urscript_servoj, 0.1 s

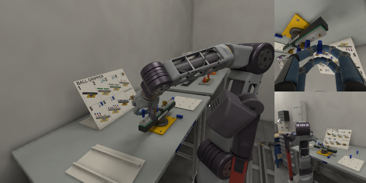R joints -55 -19 118 -46 86 9, 609 116 151, 57 -44 -70, 62 79 0, 8, tips 19 -13 145, 18 11 144, -18 5 142, -18 -5 142. Torso joints 113. Base. Camera 254 590 424, 59 -75 -30, -80 -60 -8
servoj([-0.9636, -0.3347, 2.0663, -0.8025, 1.4970, 0.1569])
rq_move(239)
set_thumb([0.019, -0.013, 0.145])
set_index([0.018, 0.011, 0.144])
set_middle([-0.018, 0.005, 0.142])
set_ring([-0.018, -0.005, 0.142])
set_torso([0.113])
set_base([0.000, 0.000, 0.0000])

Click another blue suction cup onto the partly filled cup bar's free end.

servoj([-0.9646, -0.3338, 2.0805, -0.8007, 1.4822, 0.1613])
rq_move(255)
set_thumb([0.019, 0.012, 0.131])
set_index([0.019, -0.022, 0.124])
set_middle([-0.018, -0.023, 0.124])
set_ring([-0.018, 0.023, 0.124])
